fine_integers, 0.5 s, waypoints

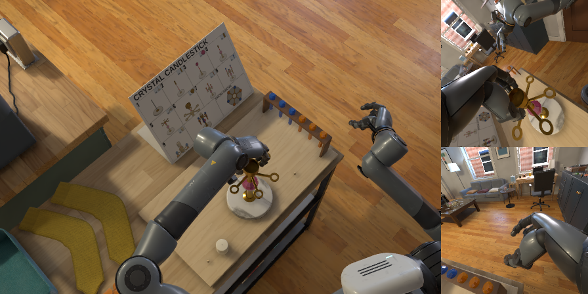R 537 -423 1016, 67 18 -72, 26 -97 0, 29, tips 17 15 124, 26 78 125, 6 43 74, -13 41 66. L 539 -35 1065, 0 1 -100, -1 100 1, 49, tips 17 -14 123, 26 -79 125, 6 -79 125, -14 -43 56. Camera 68 270 2229, 43 -20 -88, -48 -88 -4
53683,-42334,101571,-28026,-3734,-11352,2889,1669,1515,12363,2633,7772,12520,560,4336,7429,-1314,4053,6643,53924,-3465,106451,165,-31401,-88,4902,1678,-1371,12342,2648,-7926,12524,560,-7918,12533,-1357,-4289,5608

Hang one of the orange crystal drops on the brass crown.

53677,-42421,101574,-28027,-3721,-11353,2910,1636,1546,12362,2587,7781,12516,560,4377,7401,-1336,4066,6591,53838,-3518,106348,13363,-28284,-25,4791,1688,-1424,12343,2653,-7881,12424,560,-7942,12433,-1340,-4066,6507
